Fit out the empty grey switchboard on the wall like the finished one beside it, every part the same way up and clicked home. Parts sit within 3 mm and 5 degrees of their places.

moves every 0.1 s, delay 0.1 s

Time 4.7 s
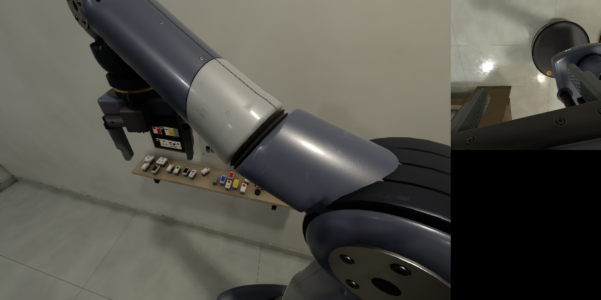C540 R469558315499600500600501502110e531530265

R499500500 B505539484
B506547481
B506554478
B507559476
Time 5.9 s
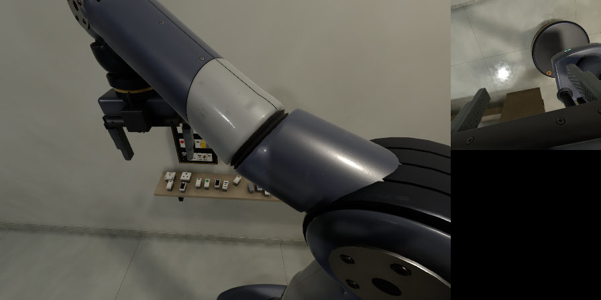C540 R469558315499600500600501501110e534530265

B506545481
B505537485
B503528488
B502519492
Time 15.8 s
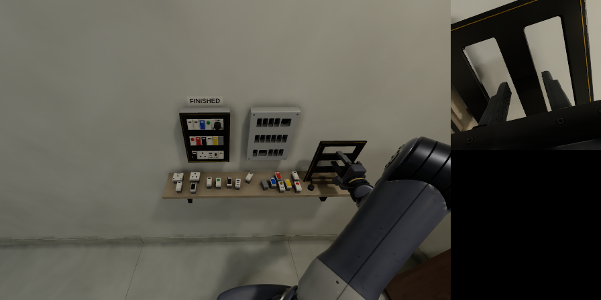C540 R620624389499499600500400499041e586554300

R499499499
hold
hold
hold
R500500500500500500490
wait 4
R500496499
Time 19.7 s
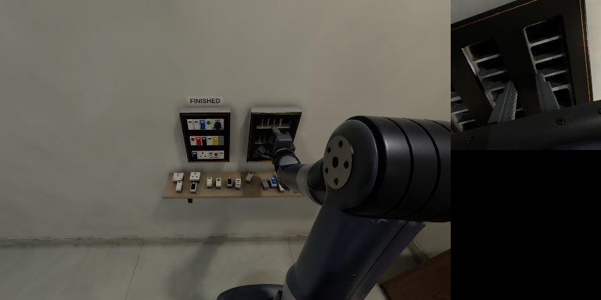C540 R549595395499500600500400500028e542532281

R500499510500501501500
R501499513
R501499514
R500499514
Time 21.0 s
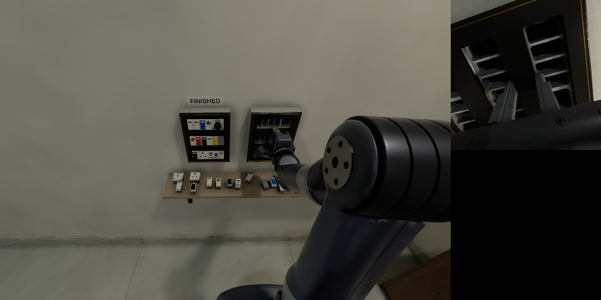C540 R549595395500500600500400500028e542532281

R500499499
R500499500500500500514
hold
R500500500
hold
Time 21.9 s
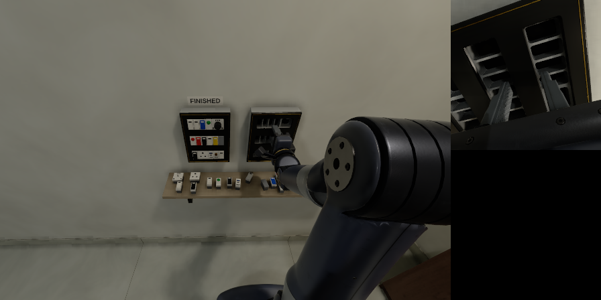C540 R549595393500500600500400500042e542532280

R481509477498502503500
R471514480494502506500
R467516485491502510500
R470515489489500513500
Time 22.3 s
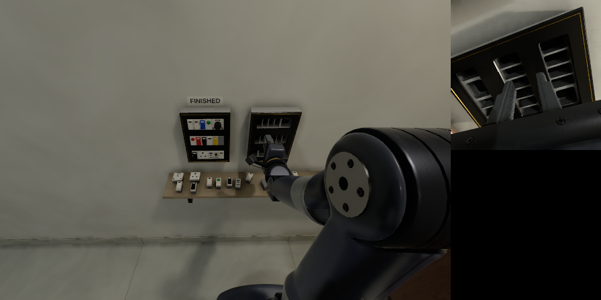C540 R540600384502506600508400506031e539530274

R477512493489497514500
R481509496489494514500
R483508497489493514500
R483509496489494514500
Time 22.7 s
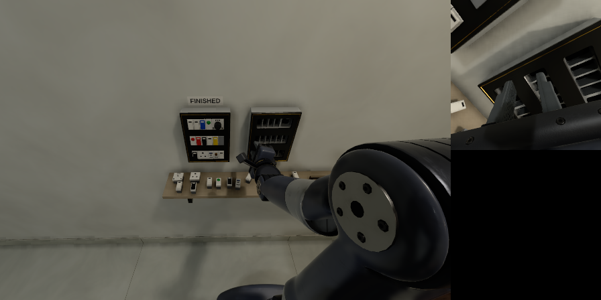C540 R529605382494522597527406522031e538530269

R482509496489496514500
R479510496488498514500
R478511496487500514500
R477512496486501513500
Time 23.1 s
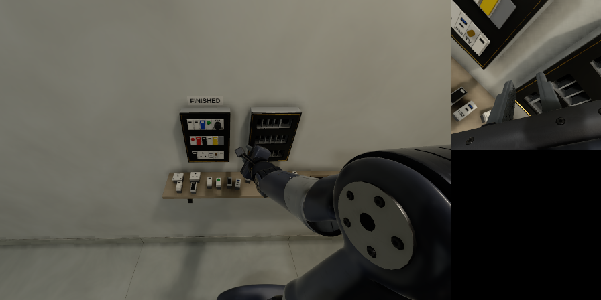C540 R521609380483535592544419539031e538529266

R477512497486502512500
R476512497486503512500
R476512497486504511500
R476512497486505510500
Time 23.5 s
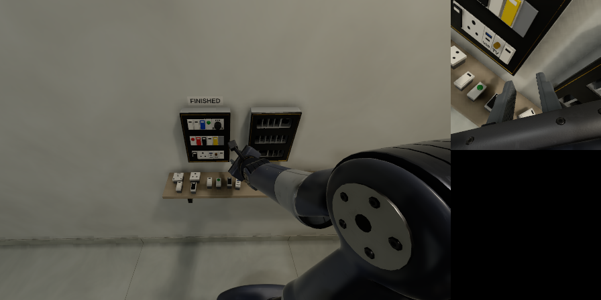C540 R511615379479550584560439552031e537529267

R475512497485506510500
R475512496485506510500
R475512496485507509500
R475512497485508508500
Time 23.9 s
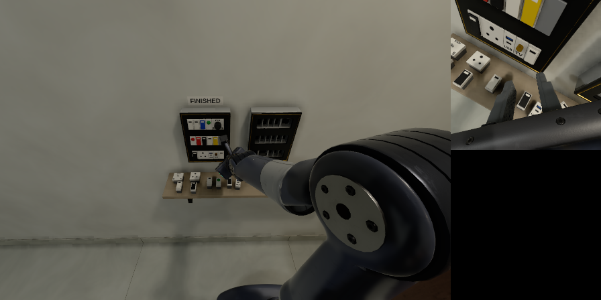C540 R500620378477564573572461557031e535530271

R475513498485508507500
R475513498485509506500
R475513498485510505500
R475513498486511505500
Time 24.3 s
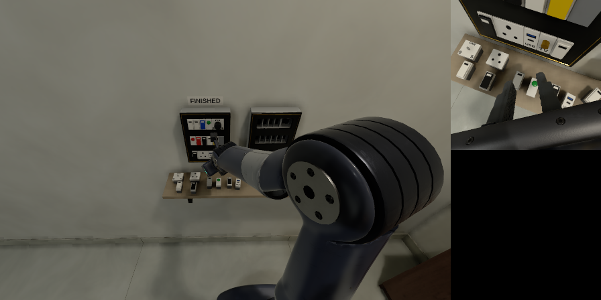C540 R489626377479577560583481553031e531531278

R476513498486511504500
R476513498486512503500
R476513498487513502500
R477513498488513500500
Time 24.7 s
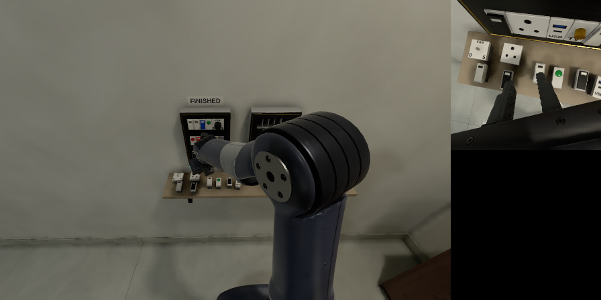C540 R478632376484587546592496540031e524534286

R479511499489514497500
R479511499490515495500
R479512499491515494500
R476515500491514496500
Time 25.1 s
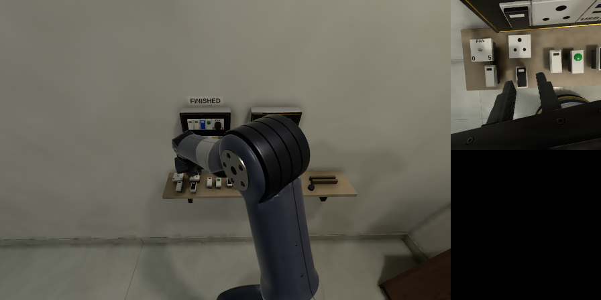C540 R468637376497594533598496520031e514540295

R471518500490513499500
R468521500491511502500
R469523501494507504500
R477521502497504504500
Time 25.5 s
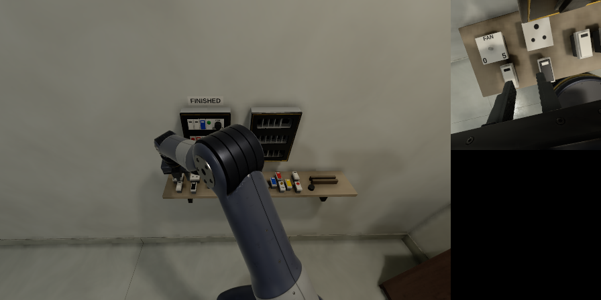C540 R455646376502598519600497502031e503550304

R486516504
R494508502499500501500
hold
R501499500
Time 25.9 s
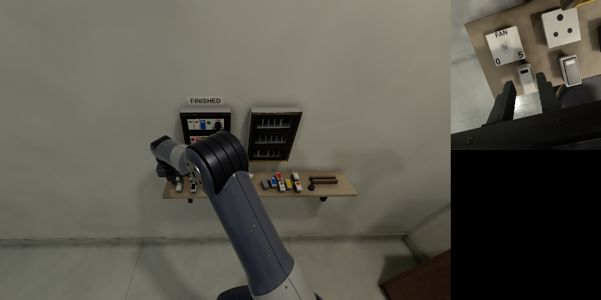C540 R449652377500599517600500500031e497556308

hold
R501500499
R501504499501501500500
R502508499
R502510499
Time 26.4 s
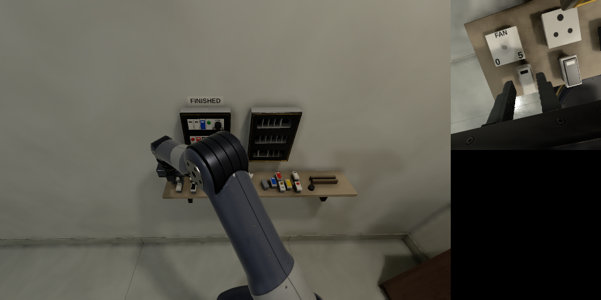C540 R449652377500599517600500500031e497557309

R501509499
R501507499
R501504499
hold
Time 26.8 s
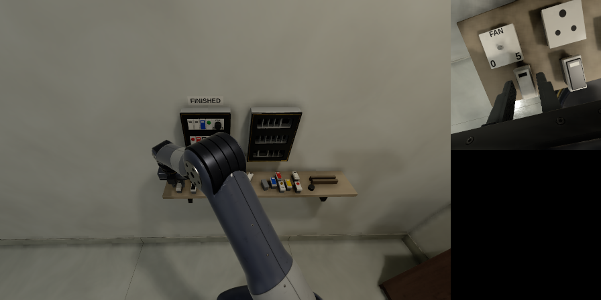C540 R450657377501598517600500499031e496558309

hold
R501499500500500501483
hold
hold
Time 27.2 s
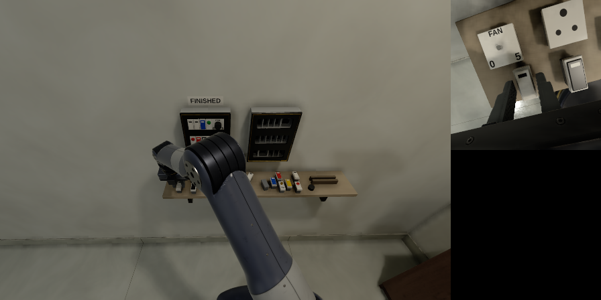C540 R450657377500598517600500499026e497558310

hold
hold
R500499499500500500492
hold
hold
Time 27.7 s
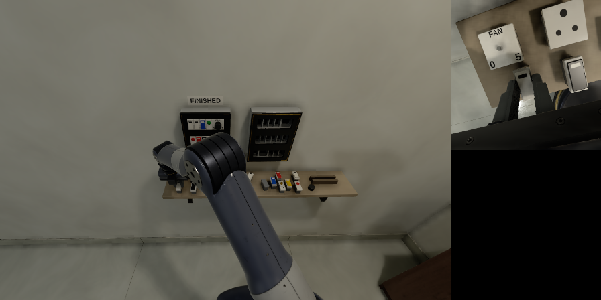C540 R449657377500598517600500499021e497558310

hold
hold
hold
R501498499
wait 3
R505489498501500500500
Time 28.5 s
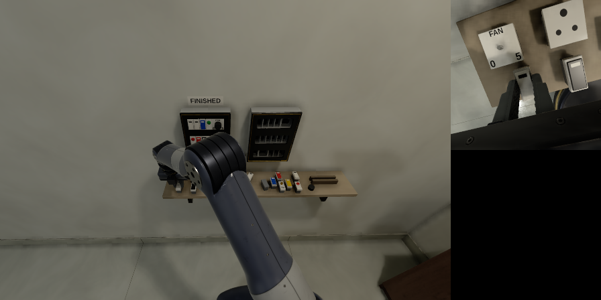C540 R450657377500598517600500499021e497558310

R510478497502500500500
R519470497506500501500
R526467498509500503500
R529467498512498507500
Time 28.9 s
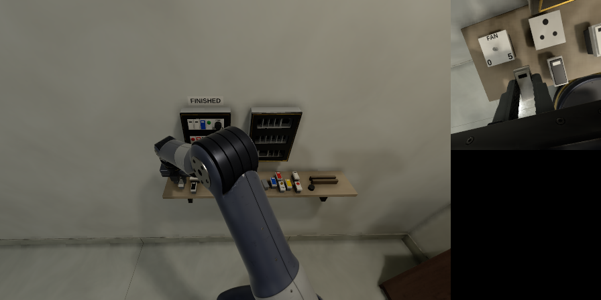C540 R455648376499597523600501500021e501552305

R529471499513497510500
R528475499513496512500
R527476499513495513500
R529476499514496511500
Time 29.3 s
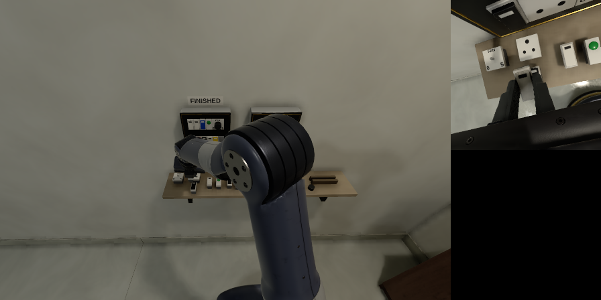C540 R467636376483590541599516506021e515540294

R531475500516498509500
R530476500517499507500
R531476501518500505500
R531476501519500504500
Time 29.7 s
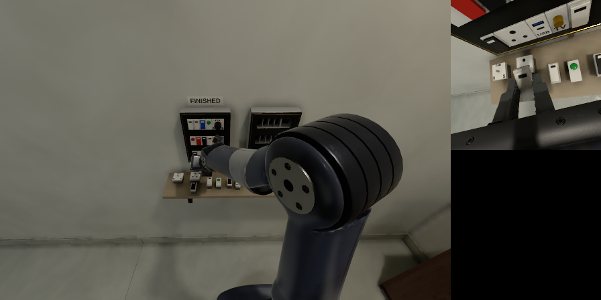C540 R480625376471574560596526514021e527533281

R531476501519501504500
R530477501519502503500
R531477502519502502500
R532477503519503500500
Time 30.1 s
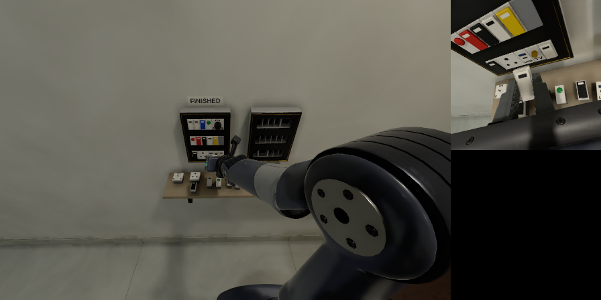C540 R493615377469553579594525520021e534530271

R532477503519504500500
R531478503518505499500
R531479503518506498500
R529480503518507497500
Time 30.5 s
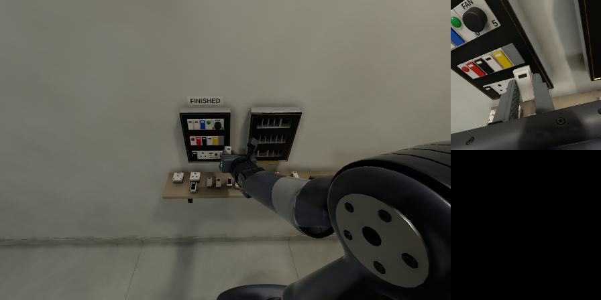C540 R506606378475530592596518521021e537529266

R527481503517508496500
R524483503516509495500
R523484503515510494500
R524484503515511494500
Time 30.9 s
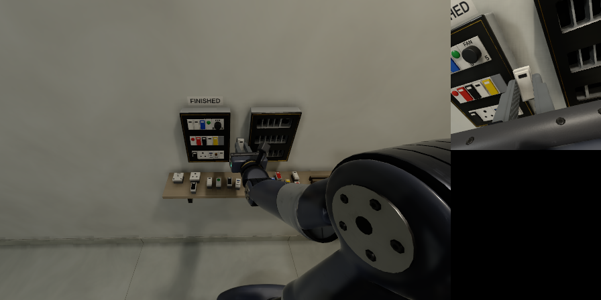C540 R517598379487507599599507512021e537529267

R526481504515510496500
R530479506514506498500
R532477508511503499500
R526482511507501500500
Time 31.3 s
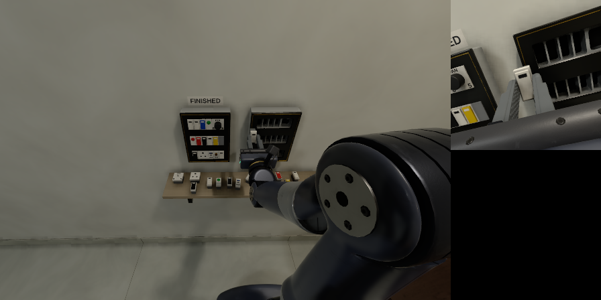C540 R529590381499487599600500501021e537530272

R517488511504501500500
R509494507
R503497502500500500500
hold
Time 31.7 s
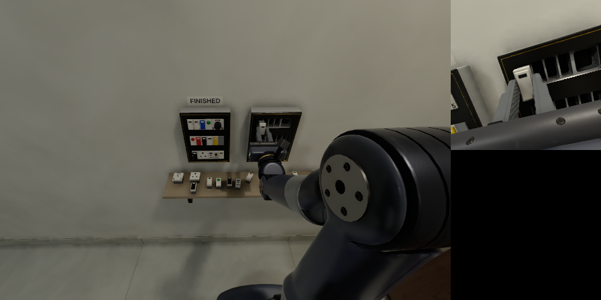C540 R536585385500482598600500500021e538530274

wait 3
R500500500
hold
R500500500
hold
hold
R500500501501500501500
R500501503
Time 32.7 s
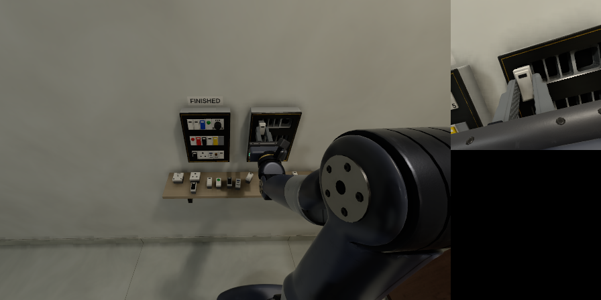C540 R535586385500482598600500500021e538530274

R500501507
R501500509
R501499511
R500499512
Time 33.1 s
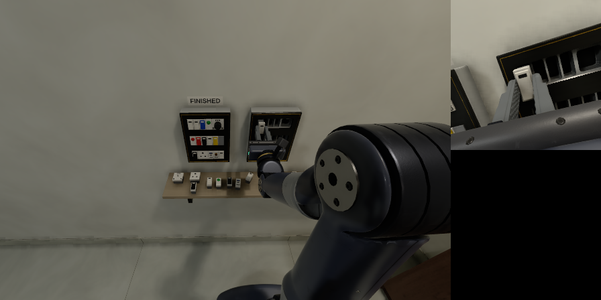C540 R535586387500482598600501500021e538531277

R500500512
R500500511
R501500508
hold
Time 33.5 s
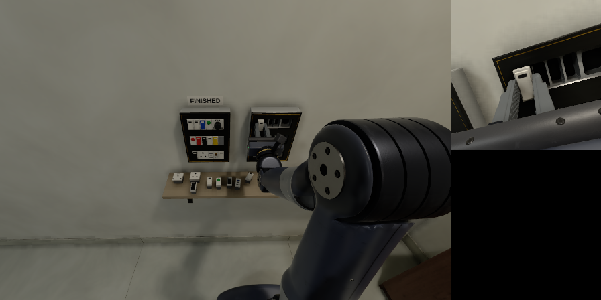C540 R535586392500481598600501500021e538532281

hold
R501500502500499500510
R501500502500499500507
R500500502499500500500
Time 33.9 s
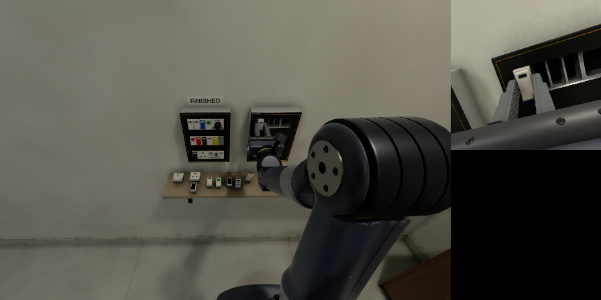C540 R535586393499481598600501501026e538532281

hold
R500500496496500500500
R501499487488500499500
R501499483487500499472
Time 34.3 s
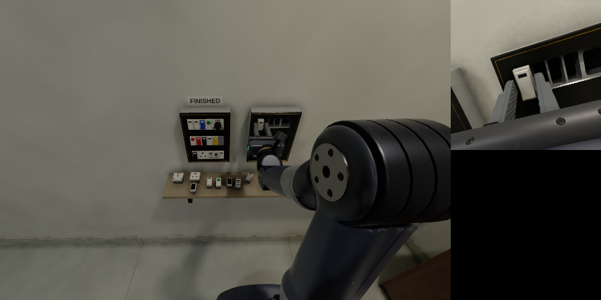C540 R535586392499486599600501501028e538531279

R501499488492500500500
hold
hold
hold
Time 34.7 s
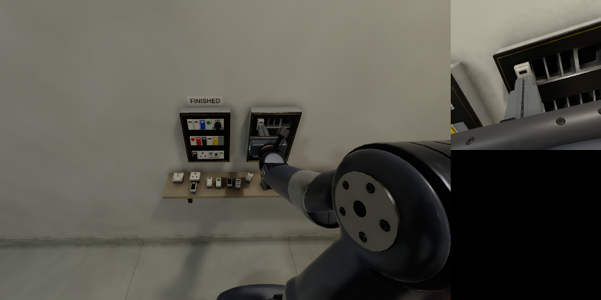C540 R535586388499497600600501501000e539529268

hold
R500499502
R500499507
R500500510
R501500509
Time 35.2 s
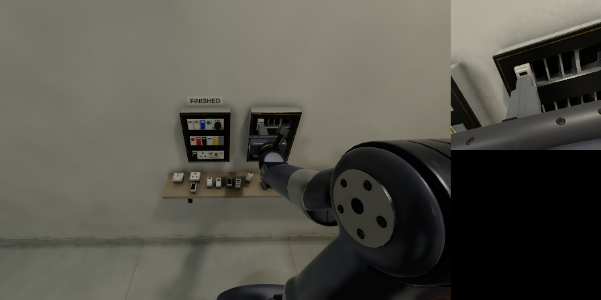C540 R535585389499497600600501501000e538530270

R501500509
R501500512
R501500514
R501500514
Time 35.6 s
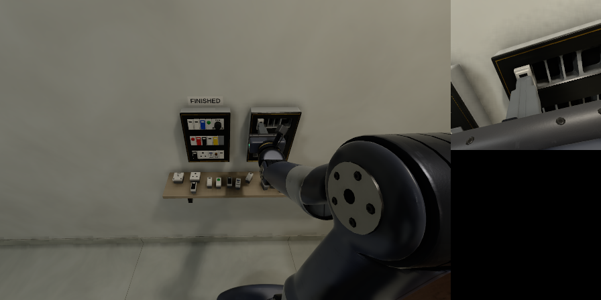C540 R535585392499497600600501501000e538530272

R501500512
hold
hold
R501500501
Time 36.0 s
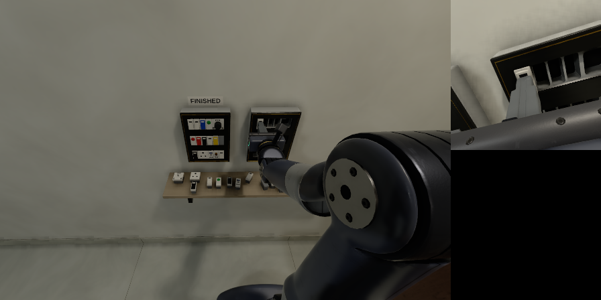C540 R535585393499497600600501501000e538530273

R500501490500500500531
R494507479499500500500
R487514474496500500500
R481521479490498501500
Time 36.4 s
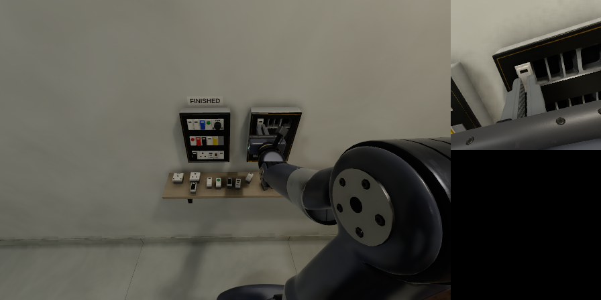C540 R534587388499498600600501501011e538529268

R479524487486495503500
R480523492484493505500
R481522495484492505500
R481523496483493504500
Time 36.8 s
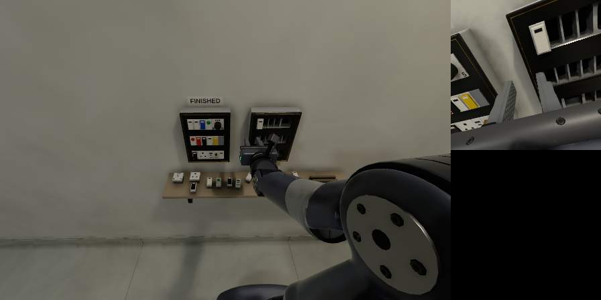C540 R525596382492516598600506507031e538529263

R480525496482495504500
R479525496482496503500
R478526497482497502500
R478526498482497500500
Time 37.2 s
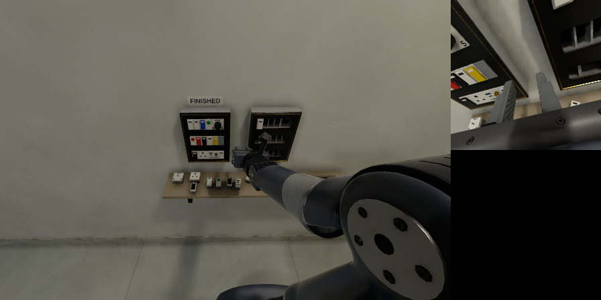C540 R516607380483539590598514512031e538529264

R476527499481497500500
R477527499481499499500
R477526499482500498500
R478526499482500496500
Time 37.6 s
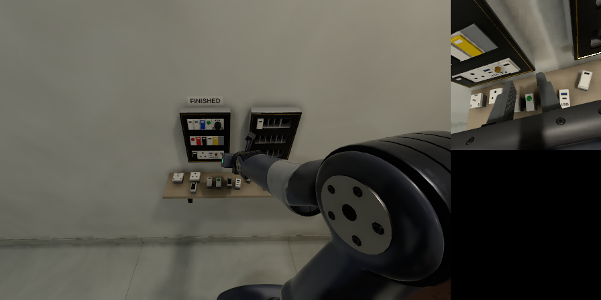C540 R506619380480563575598518511031e536530271

R477527500482500496500
R479527501483501494500
R480526501484503492500
R481525501485503491500
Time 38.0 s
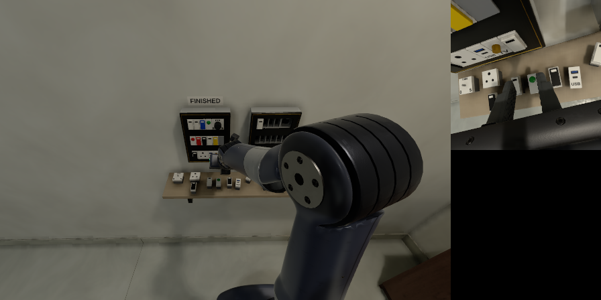C540 R496630380486582556599513506031e529533283

R482525502486503491500
R482527503487502493500
R482529504489501496500
R486526504493500499500
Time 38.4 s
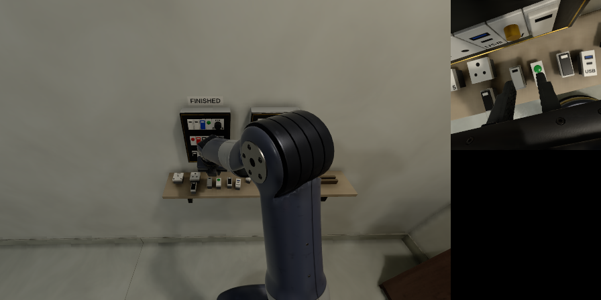C540 R488642381499593538600501500031e520540297

R492520504497500500500
R497510503
hold
hold
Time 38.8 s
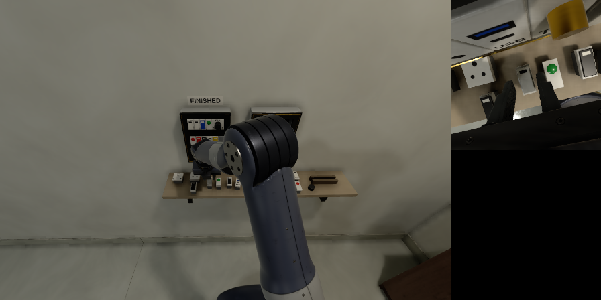C540 R484651383500595531600500500031e515545304

hold
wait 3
R502498499
hold
R501499499499500500500
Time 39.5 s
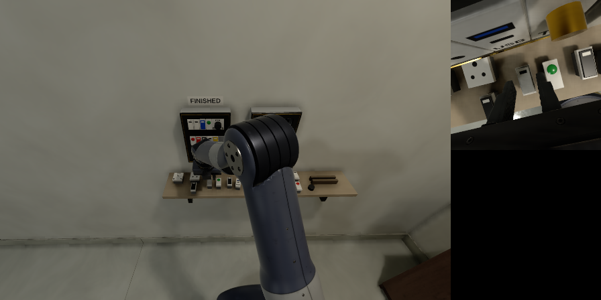C540 R484651383500595531600500500031e515545304

hold
hold
R500504500499500500500
R498509500497500500500
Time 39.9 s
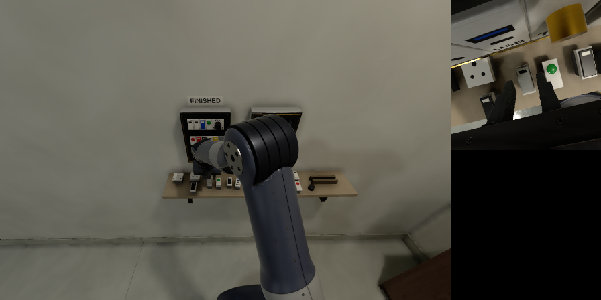C540 R484651383500595530600500500031e515545304

R499512500
R500511500
R501508499
R501504499
